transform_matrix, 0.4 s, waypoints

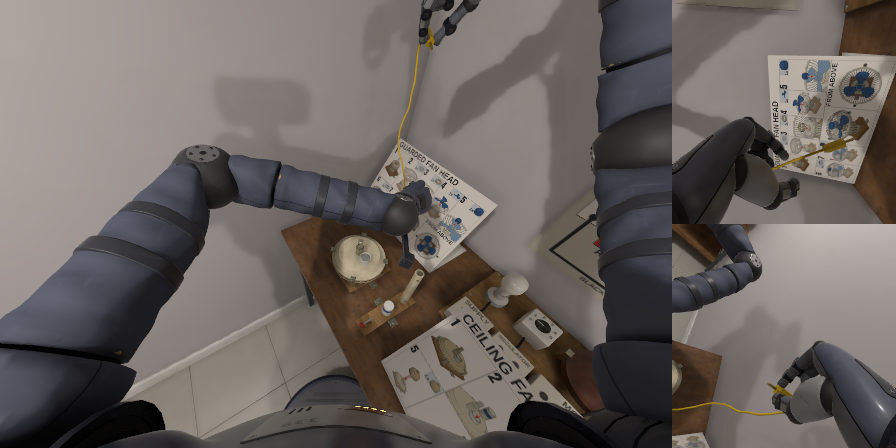R 592 -157 634, 37 12 -92, -7 99 10, 0, tips 15 38 124, 16 60 125, 6 45 63, -11 43 56, -22 42 51. L 558 -175 290, 75 19 -63, -26 96 -3, 14, tips 15 -26 124, 15 -68 126, 6 -43 74, -10 -40 66, -21 -39 60. Base. Head 0 50. Camera 127 0 715, 64 0 -76, 0 -100 0
right matrix: -0.926 -0.070 0.370 0.592 -0.030 0.993 0.115 -0.157 -0.375 0.096 -0.922 0.634; gripper: 0.000; thumb: 0.015 0.038 0.124; index: 0.016 0.060 0.125; middle: 0.006 0.045 0.063; ring: -0.011 0.043 0.056; little: -0.022 0.042 0.051
left matrix: -0.605 -0.265 0.751 0.558 -0.191 0.964 0.186 -0.175 -0.773 -0.031 -0.634 0.290; gripper: 0.014; thumb: 0.015 -0.026 0.124; index: 0.015 -0.068 0.126; middle: 0.006 -0.043 0.074; ring: -0.010 -0.040 0.066; little: -0.021 -0.039 0.060
base: 0.000 0.000 0.000
head: 0.001 0.871

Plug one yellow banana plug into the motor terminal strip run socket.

right matrix: -0.926 -0.071 0.370 0.592 -0.030 0.993 0.115 -0.156 -0.375 0.095 -0.922 0.635; thumb: 0.018 0.054 0.118; index: 0.019 0.042 0.118; ring: -0.011 0.043 0.055; little: -0.021 0.042 0.051
left matrix: -0.597 -0.231 0.768 0.560 -0.143 0.973 0.181 -0.175 -0.789 -0.001 -0.614 0.286
head: 0.001 0.870
